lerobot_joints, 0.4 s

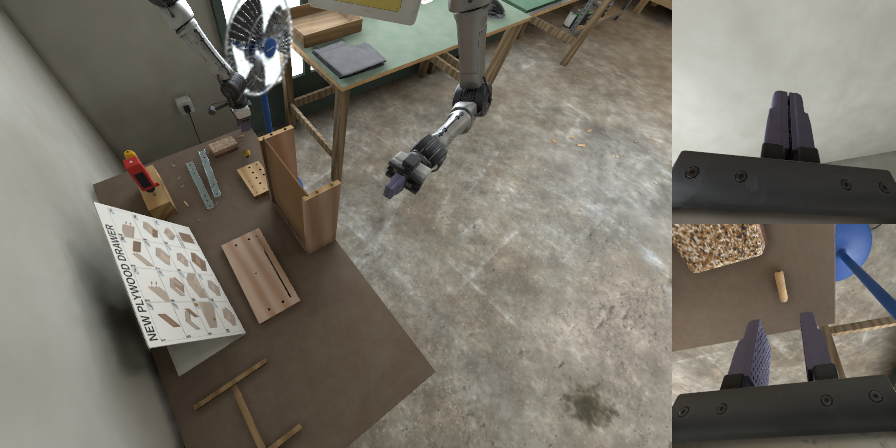R joints 38 68 -122 105 13 -33 -47, 133 -420 836, 0 0 -100, -68 -74 0, 30. L joints -3 25 -16 110 40 -10 -16, 517 198 1121, 90 -43 0, 43 90 0, 0. Torso joints 583. Base. Camera 1007 170 1700, -52 -10 -85, -27 96 5
{"right_j1.pos": 37.5, "right_j2.pos": 67.7, "right_j3.pos": -122.4, "right_j4.pos": 104.6, "right_j5.pos": 13.2, "right_j6.pos": -33.2, "right_j7.pos": -46.8, "right_grip.pos": 32, "left_j1.pos": -2.7, "left_j2.pos": 24.9, "left_j3.pos": -15.8, "left_j4.pos": 110.1, "left_j5.pos": 40.3, "left_j6.pos": -9.8, "left_j7.pos": -16.5, "left_grip.pos": 0, "t1.pos": 583.3, "forward.pos": 0.0, "left.pos": 0.0, "turn_left.pos": 0.0}

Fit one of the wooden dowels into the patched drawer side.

{"right_j1.pos": 37.4, "right_j2.pos": 67.8, "right_j3.pos": -122.3, "right_j4.pos": 104.6, "right_j5.pos": 13.0, "right_j6.pos": -33.2, "right_j7.pos": -46.7, "right_grip.pos": 32, "left_j1.pos": -2.7, "left_j2.pos": 24.9, "left_j3.pos": -15.8, "left_j4.pos": 110.1, "left_j5.pos": 40.3, "left_j6.pos": -9.8, "left_j7.pos": -16.5, "left_grip.pos": 5, "t1.pos": 583.3, "forward.pos": 0.0, "left.pos": 0.0, "turn_left.pos": 0.0}
